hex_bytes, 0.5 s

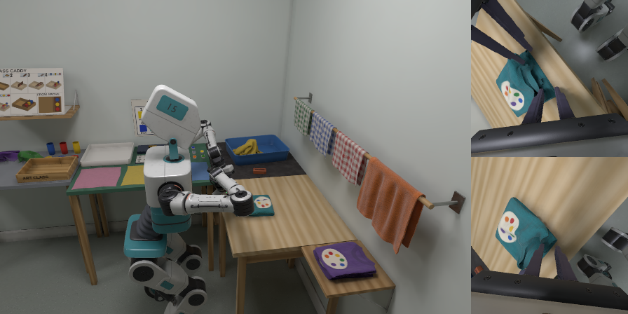R 18 979 1403, 33 90 27, -74 43 -52, 28. L 4 978 1527, 39 90 -19, -83 43 35, 28. Base. Camera 1024, 1 44 90, 100 -2 0

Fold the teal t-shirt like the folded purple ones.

6C388E61E51868A8C0C7094088C62751B96F73AC7C800800800
